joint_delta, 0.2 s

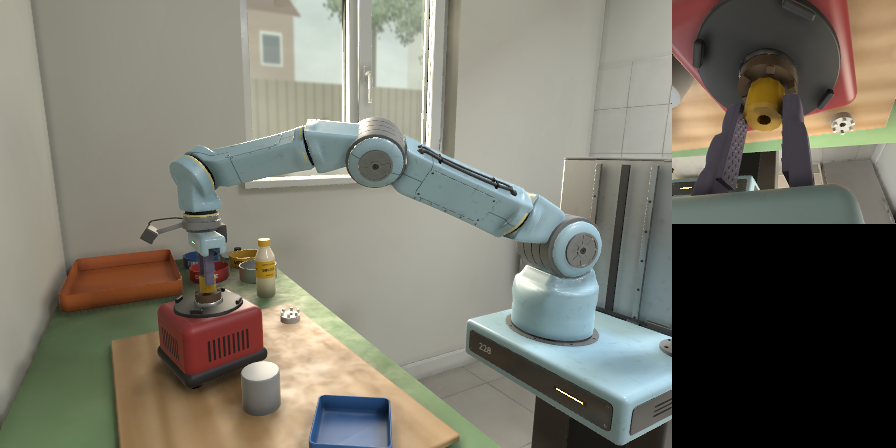R joints 14 60 -30 48 -1 92 110, 683 -285 1041, 0 0 -100, 10 -99 0, 27. Torso joints 581. Base. Camera 787 510 1277, -43 -88 -18, -90 44 -1

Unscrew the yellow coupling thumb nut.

R508501521492483500425473 B500500500
